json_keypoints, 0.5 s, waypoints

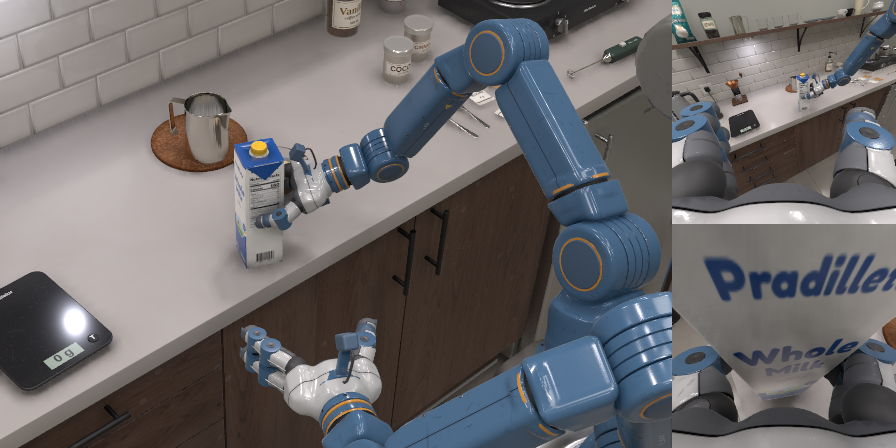R 539 -445 1025, 90 19 -39, 21 -98 0, 62, tips 0 -44 116, 15 40 117, -16 42 117. L 429 111 1287, 36 -93 -7, -93 -36 -8, 115, tips 0 72 116, 15 -70 117, -15 -70 117. Camera 396 1005 2240, 1 -76 -65, -100 -5 4
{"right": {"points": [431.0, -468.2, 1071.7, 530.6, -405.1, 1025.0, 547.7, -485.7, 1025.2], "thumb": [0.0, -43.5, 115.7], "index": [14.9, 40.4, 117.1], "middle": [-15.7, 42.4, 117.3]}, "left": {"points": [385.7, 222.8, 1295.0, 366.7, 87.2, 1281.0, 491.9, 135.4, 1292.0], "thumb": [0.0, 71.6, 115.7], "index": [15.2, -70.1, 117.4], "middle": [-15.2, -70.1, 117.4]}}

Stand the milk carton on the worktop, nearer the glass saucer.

{"right": {"points": [430.3, -468.2, 1072.3, 529.3, -401.9, 1025.7, 547.7, -488.9, 1025.9], "thumb": [0.0, -47.9, 115.9], "index": [14.7, 43.2, 117.4], "middle": [-15.8, 45.3, 117.6]}, "left": {"points": [393.7, 179.0, 1279.8, 378.5, 46.7, 1260.7, 492.3, 88.7, 1265.4], "thumb": [0.0, 58.8, 119.1], "index": [15.2, -59.2, 119.7], "middle": [-15.2, -59.2, 119.7]}}
